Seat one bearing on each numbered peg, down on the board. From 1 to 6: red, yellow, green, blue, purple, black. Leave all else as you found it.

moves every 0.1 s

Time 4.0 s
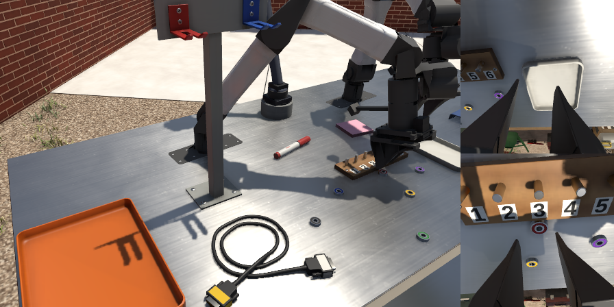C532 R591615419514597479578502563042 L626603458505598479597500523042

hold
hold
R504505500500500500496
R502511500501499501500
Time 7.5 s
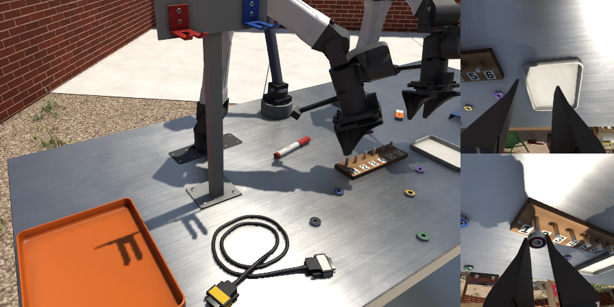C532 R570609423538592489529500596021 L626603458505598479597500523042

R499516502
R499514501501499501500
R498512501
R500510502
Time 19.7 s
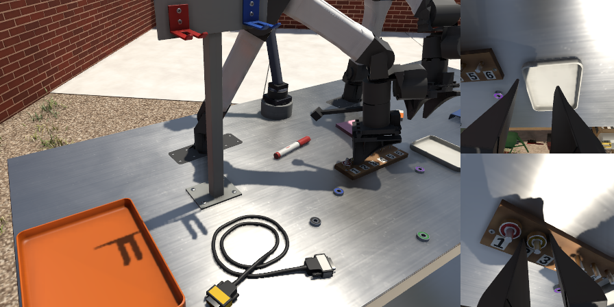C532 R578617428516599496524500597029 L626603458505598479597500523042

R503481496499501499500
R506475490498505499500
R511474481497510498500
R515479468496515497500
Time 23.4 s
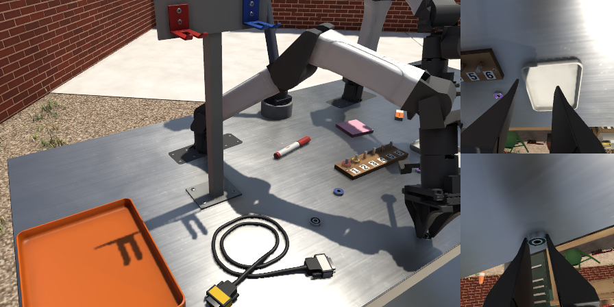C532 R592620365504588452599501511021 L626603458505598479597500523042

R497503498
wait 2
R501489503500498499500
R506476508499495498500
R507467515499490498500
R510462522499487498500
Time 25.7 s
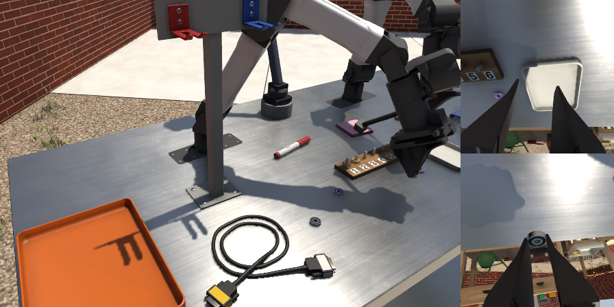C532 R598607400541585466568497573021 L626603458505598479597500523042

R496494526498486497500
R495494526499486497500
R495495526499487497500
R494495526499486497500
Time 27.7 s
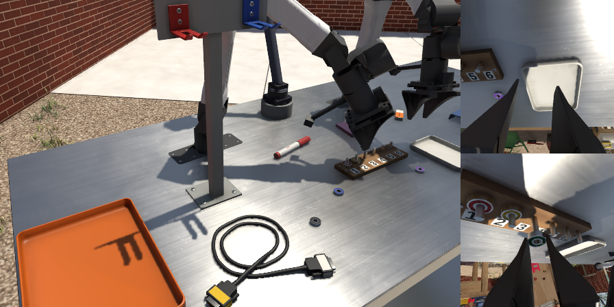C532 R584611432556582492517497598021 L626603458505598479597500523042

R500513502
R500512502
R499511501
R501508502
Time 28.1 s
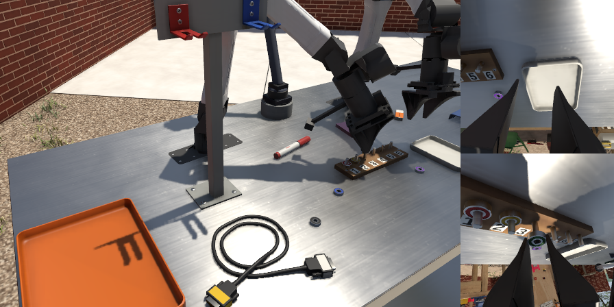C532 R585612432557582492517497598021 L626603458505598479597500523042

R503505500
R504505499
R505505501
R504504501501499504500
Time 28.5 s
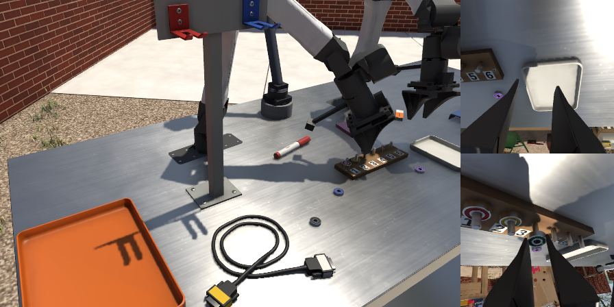C532 R585613432556583492517497598021 L626603458505598479597500523042

R502505500501499508500
R500505500502499511500
R499506501502500512500
R498508502502500515500
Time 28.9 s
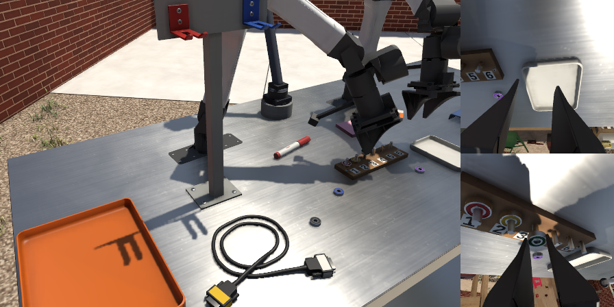C532 R585613432545589494517498598021 L626603458505598479597500523042

R497509501502500516500
R497509501502499513500
hold
hold
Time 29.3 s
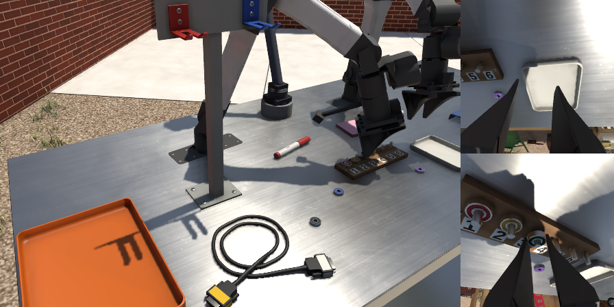C532 R585615432535594496517498598021 L626603458505598479597500523042

hold
R498505501500500503500
R497508501
R497510500
R497510500
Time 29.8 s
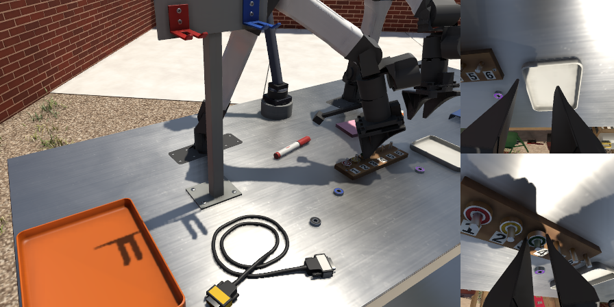C532 R585616432534594496518498598021 L626603458505598479597500523042

R497512501
R496513501
R496512500
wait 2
R496512500500500503510
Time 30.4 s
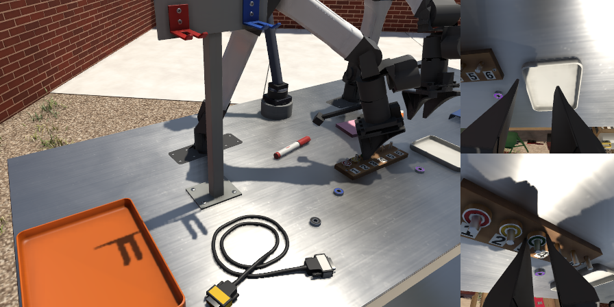C532 R585617432534594496518498598021 L626603458505598479597500523042

R496512500500500503508
hold
hold
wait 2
R499492498500500500500
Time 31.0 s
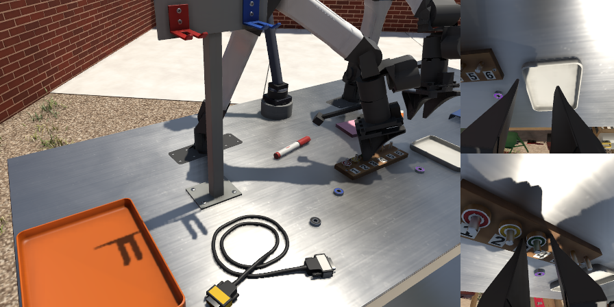C532 R585617432534594496518498598029 L626603458505598479597500523042

R499475495500500499500
R489467486499503498500
R480466473499507497513
R475472462498511495500
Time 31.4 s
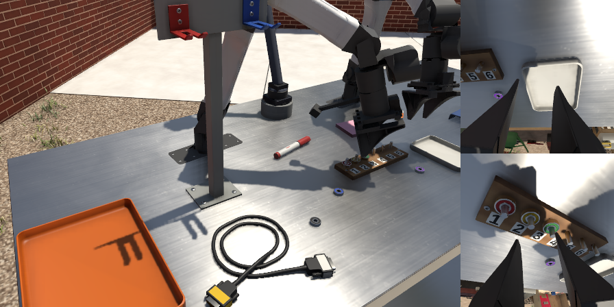C532 R580609425533594494523498597042 L626603458505598479597500523042

R471484457497512496500
R465496458497513498500
R464503459498514499500
R466508462498515499500
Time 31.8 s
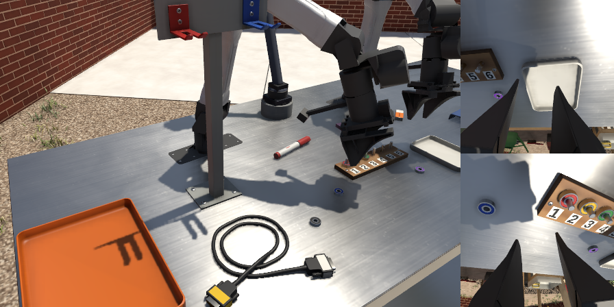C532 R569608410534593485540500592042 L626603458505598479597500523042

R470512465498515498500
R477515474498514498500
R484517483499512499500
R491515491
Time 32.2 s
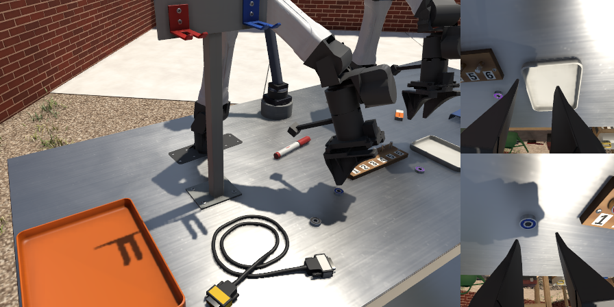C532 R562614401532592479554500584042 L626603458505598479597500523042

R494513495501502500500
R496510497
hold
hold
hold
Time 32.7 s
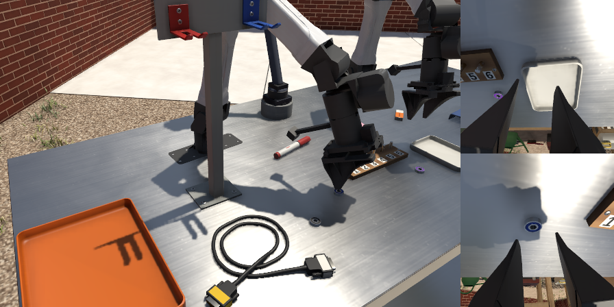C532 R561615400533592479554500584042 L626603458505598479597500523042

R497512500501500501496
R496517499
R496518498500500502500
R496516498500500502500
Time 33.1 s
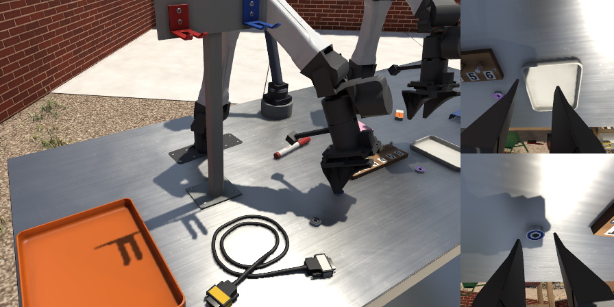C532 R561618400532592479555500584038 L626603458505598479597500523042

R498512499500500502500
R498511501
hold
R498507500
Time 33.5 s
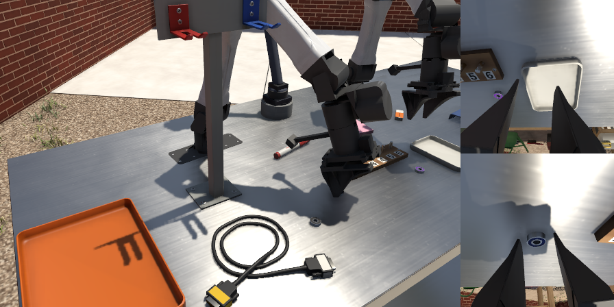C532 R561620400532593479554500584038 L626603458505598479597500523042

R498507500500501501462
hold
hold
R497507500500500502500
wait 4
R503490503499498500500
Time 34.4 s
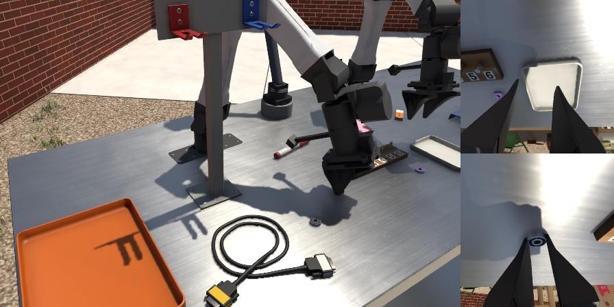C532 R561620400532592479555500584021 L626603458505598479597500523042

R510474508499495497500
R519460517499492496500
R529455525498490494500
R537467533498488493500
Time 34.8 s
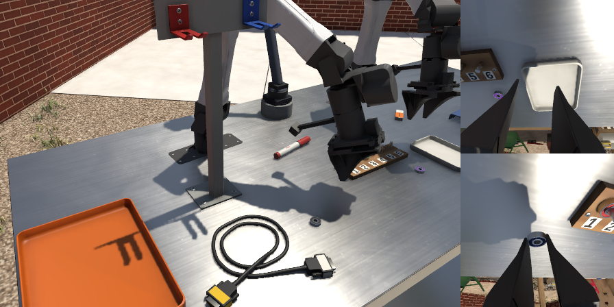C532 R566611406535592482548499588021 L626603458505598479597500523042

R540484538498487494500
R540494543499485495500
R542497544499485495500
R541500543499486495500
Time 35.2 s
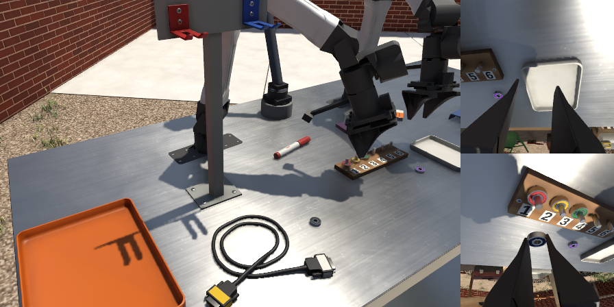C532 R579607421544589488531498595021 L626603458505598479597500523042

R539502542499486495500
R532503534499487496500
R525503525499489497500
R516505515499493498500
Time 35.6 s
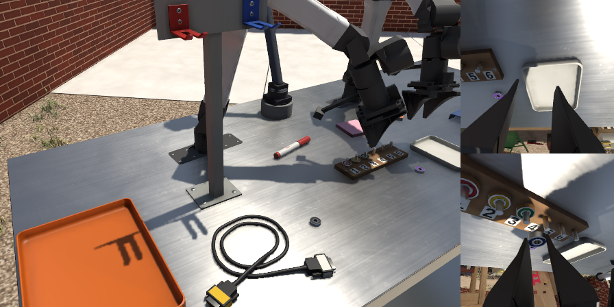C532 R589609434549587494515498599021 L626603458505598479597500523042

R508508508499497499500
R505506504
hold
R500505502500500501500
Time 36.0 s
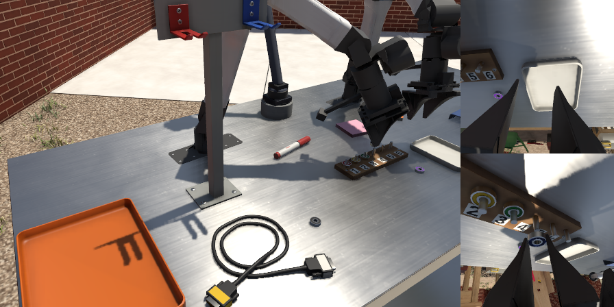C532 R591610436550586495513498599021 L626603458505598479597500523042

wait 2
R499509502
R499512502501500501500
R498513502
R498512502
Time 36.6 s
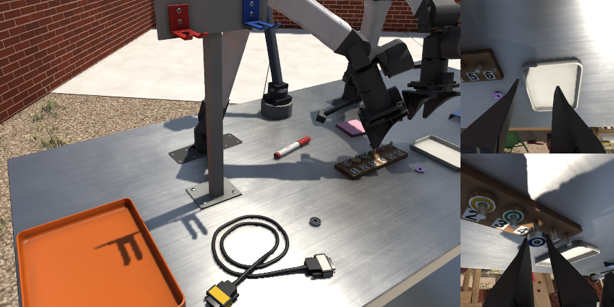C532 R591611436550586495513498599021 L626603458505598479597500523042

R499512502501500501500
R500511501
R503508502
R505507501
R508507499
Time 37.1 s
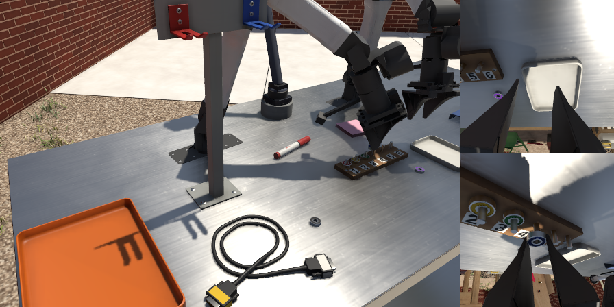C532 R591612436550587495513498599021 L626603458505598479597500523042

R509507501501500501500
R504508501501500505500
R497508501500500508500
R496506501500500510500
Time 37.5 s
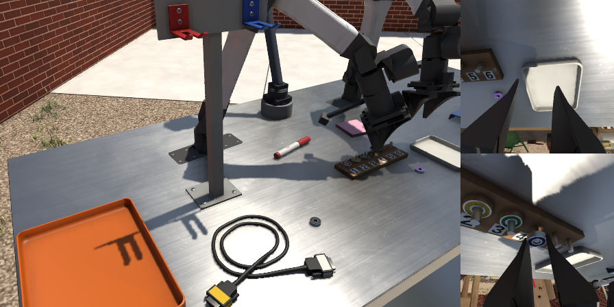C532 R592614436546589496513498599021 L626603458505598479597500523042

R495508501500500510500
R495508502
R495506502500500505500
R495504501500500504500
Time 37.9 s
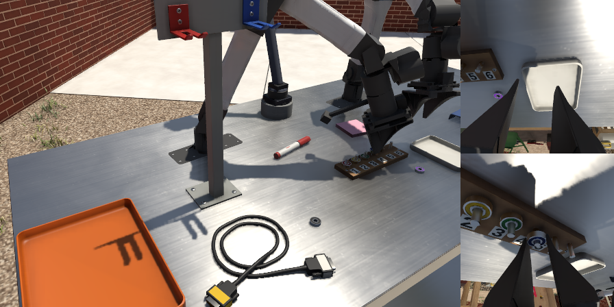C532 R592615436541591496513499599021 L626603458505598479597500523042

hold
R495505502
R495508501
R496511500501500504500
R496513500
R497513501501500503500
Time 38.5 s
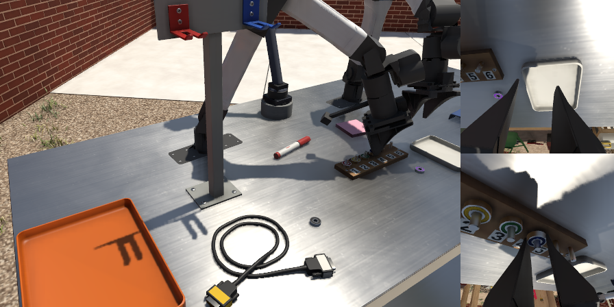C532 R592616436540592496513498599021 L626603458505598479597500523042

R497512501
R497512501501500502500
R497513501
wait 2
R497513501501500502510
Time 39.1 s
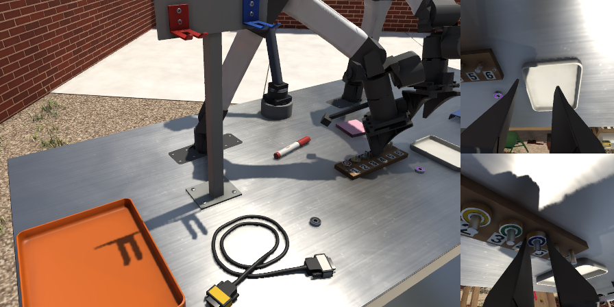C532 R592617436539592496513498599023 L626603458505598479597500523042

R497513501501500502508
hold
hold
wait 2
R498492498500500500500 L496501490500502501500
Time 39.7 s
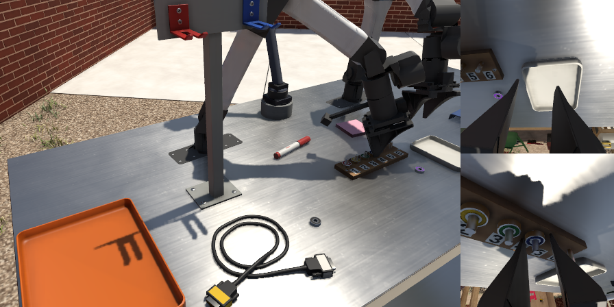C532 R592617436540592497513498599029 L625603458504598479597500523042

R497473496500500498500 L493504480501502501500
R486464488498505496500 L491507465501503500500
R476462479496511493500 L488508455501504500500
R465470471495515491500 L486509450501505499500
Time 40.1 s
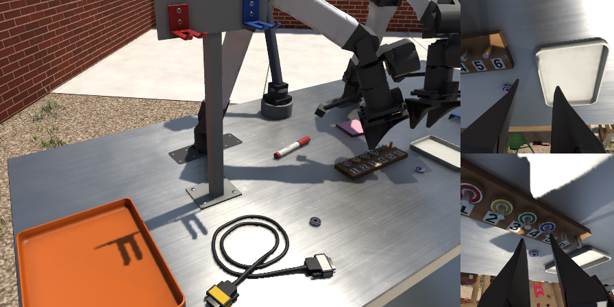C532 R586608431542591491521500598029 L623605445503598480598501518042

R457484468495516492513 L486511450501505500500
R454496466496516494500 L486516454501506500500
R454503465496516496500 L486521460501506501500
R456506463496515495500 L489522469501505501500
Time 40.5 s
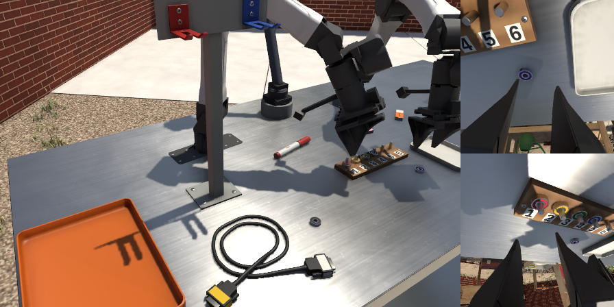C532 R570606418546586478540502592042 L618610429502598480599501512042

R458508460496514495500 L492520477500504501500
R462510458496514494500 L495516486
R465514457496514494500 L496512490
R466519455497514495500
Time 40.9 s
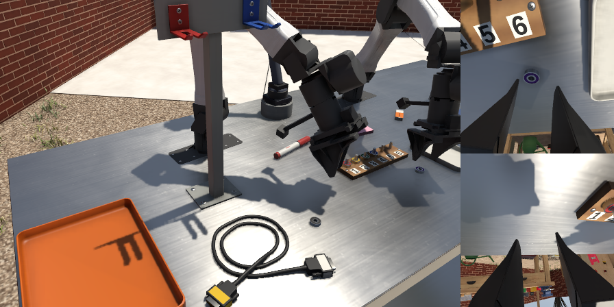C532 R557611402546582466556503583042 L618615425501598480599501510042

R467520453498514496500 L497504494
R469516450498514495500 L497503495
R471513450498514495500
R475510460498515496500
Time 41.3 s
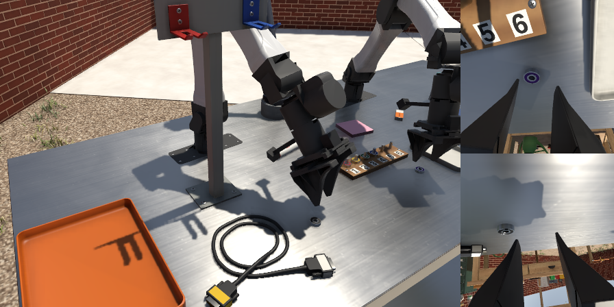C532 R547615383544577454571501570042 L618615424501598480599501510042

R481508471498515496500
R489503480498510497500
R496500485498504498500
R498499491
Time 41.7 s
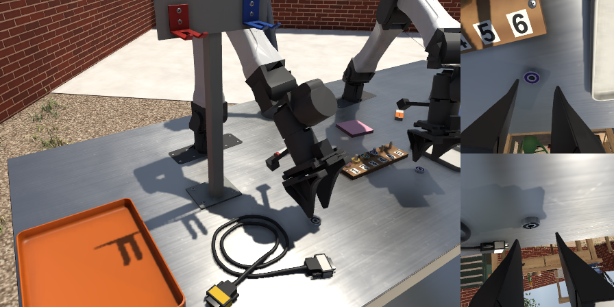C532 R544615376542574447578500562042 L618615424501598480599501510042

hold
hold
hold
L496508495500500500496
L495512493
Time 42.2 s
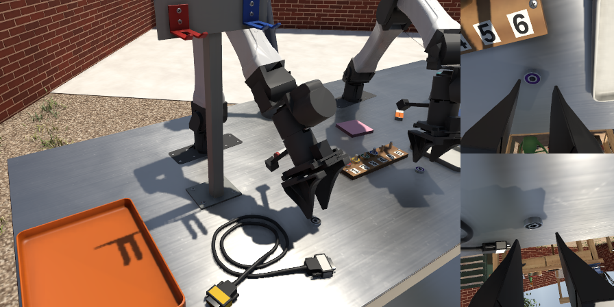C532 R544615376541574447578500562042 L617616424501598480599501510038

L495515492500499499500
L496514493500499499500
L497514496501499500500
L498514499
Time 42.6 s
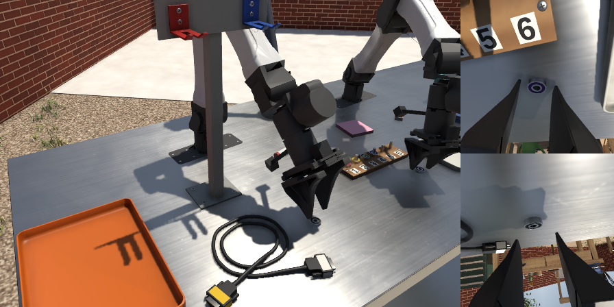C532 R544615376542574447578500562042 L616620423501598481599501511038

L498513499501500500500
L498512500
hold
L499510502502500500462
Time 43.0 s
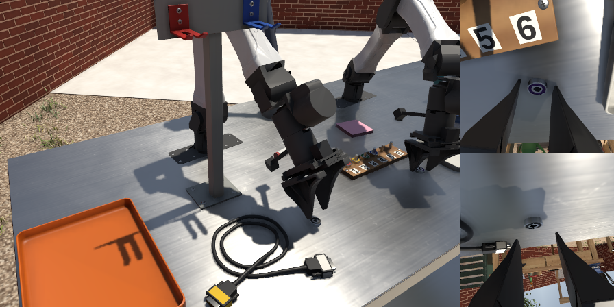C532 R544615376542574447578500562042 L616621423502598480599501511038

hold
hold
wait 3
L495492505500502500500
L490475510497504501500
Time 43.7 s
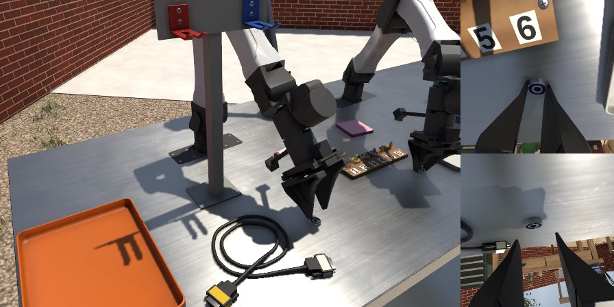C532 R544615376542574447578500562042 L616620423501598480599501510021

L482461519494506501500
L476454526490507500500
L472462532488507500500
L471478536488507499500
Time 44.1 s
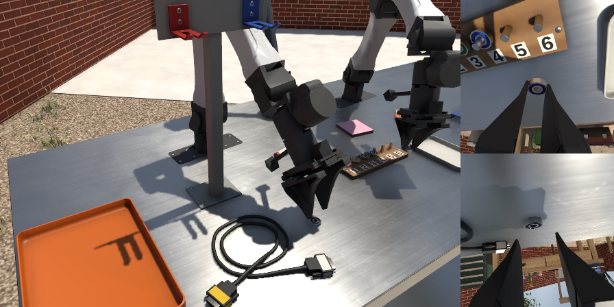C532 R544615376542574447578500562042 L608608431499596472600502503021

L476494534490507499500
L482503528493506499500
L490505518
L495504510
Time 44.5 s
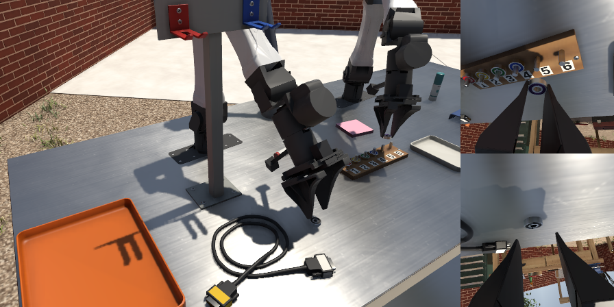C532 R544615376542574447578500562042 L601608441497593463600501495021

L498501504498499500500
L499499502
L499497501
hold
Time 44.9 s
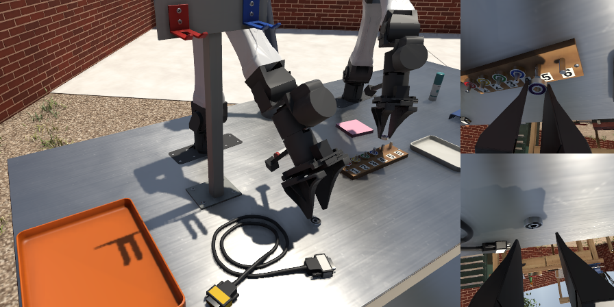C532 R544615376542574447578500562042 L600609442497593463600501495021

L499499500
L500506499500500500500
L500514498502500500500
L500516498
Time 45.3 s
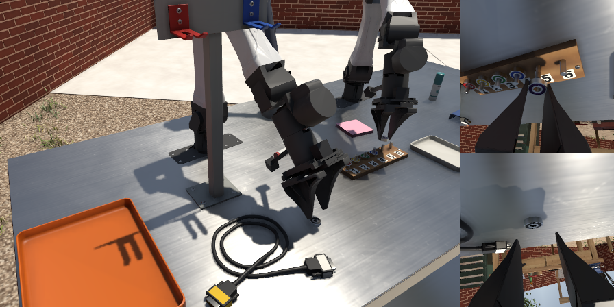C532 R544615376542574447578500562042 L600611442497593463600501496021

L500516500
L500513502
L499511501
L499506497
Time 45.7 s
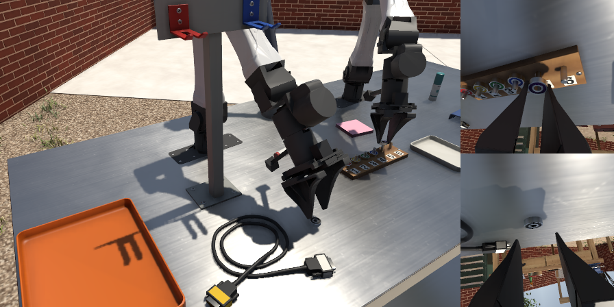C532 R544615376542574447578500562042 L600613442497593464600501495021

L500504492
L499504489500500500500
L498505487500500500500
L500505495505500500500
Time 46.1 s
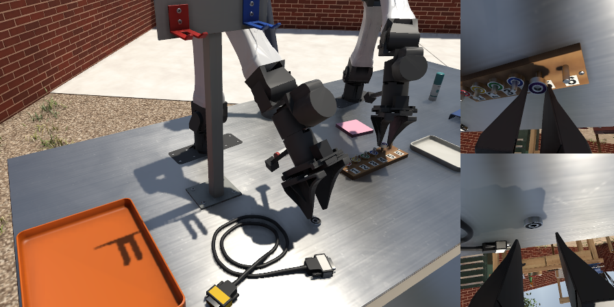C532 R544615376542574447578500562042 L600614440497594466600501496021

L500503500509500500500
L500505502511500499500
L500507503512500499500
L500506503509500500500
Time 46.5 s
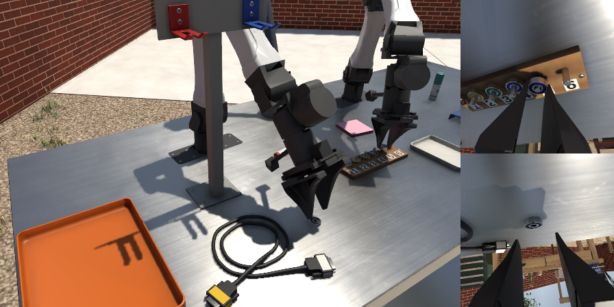C532 R544615376542574447578500562042 L600615440498597478600501496021

L500504503
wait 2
L500505503
L500508503503500501500
L500510503
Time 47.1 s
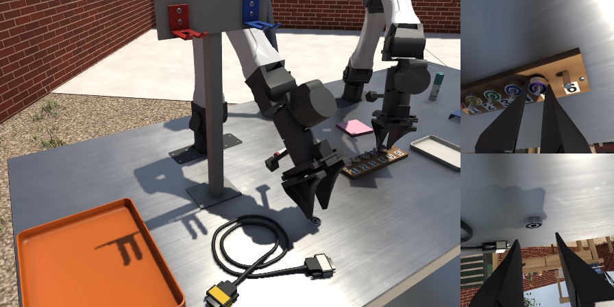C532 R544615376542574447578500562042 L600616440498598479600501496021

R501499496 L500512503503499501500
L500513503
L501513503
L501512503
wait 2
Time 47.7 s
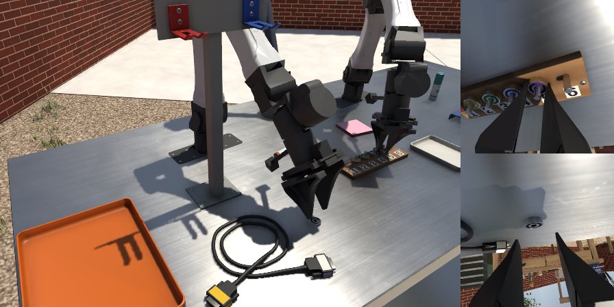C532 R543615376541574447578500562042 L600618440498598480600501496021

L501512503502500501510
L501512503502500501508
hold
hold
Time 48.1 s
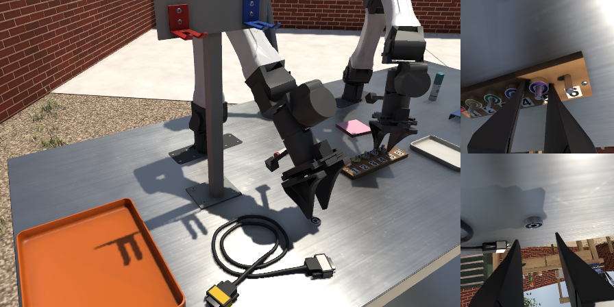C532 R543615376541574447578500562042 L600617440497598480600502496029

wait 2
R500508498500499500496 L503492500500500500500
R498515499501499501500 L506472498498500501500
R498518500 L517458497498497501500
R497516501 L530452494496492500513
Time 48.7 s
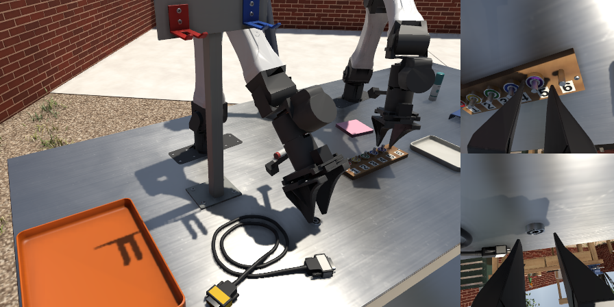C532 R544618375542574447578501563038 L602613441497598482600502497029

R497514502 L543460494497488499500
R498511502501499501462 L551473496499486499500
L554480499500485499500
R497508501 L552482499499484499500
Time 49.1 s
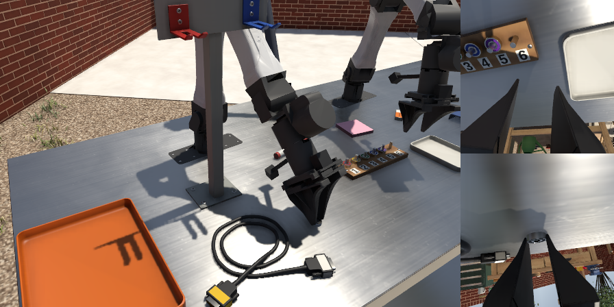C532 R544620375542574448578501563021 L619603440501598481599501514042

L542486499500486499500
L531491500501488499500
L521496500501493500500
L512499500501498501500
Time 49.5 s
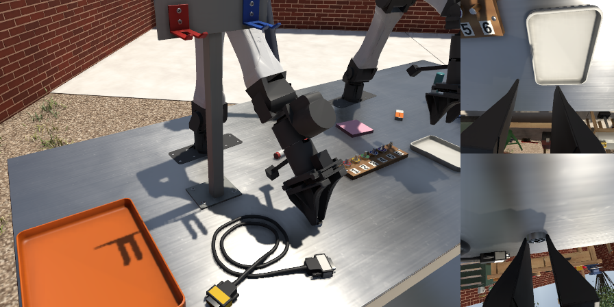C532 R544620375542574447578501563021 L631598441505598480596501528042

hold
L503501499
hold
hold
R506494507500497500500
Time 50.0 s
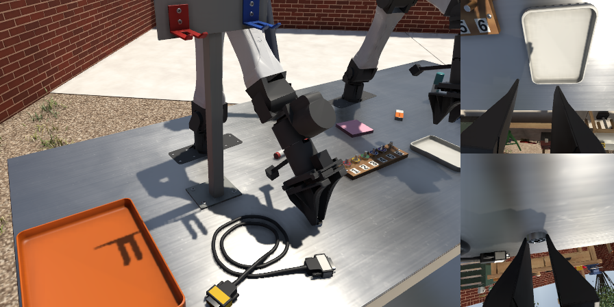C532 R544620375543574447577500563021 L632598441505598481596501528042

R516482513499495498500
R523480524499491498500
R531482533498489498500
R538481535497487497500
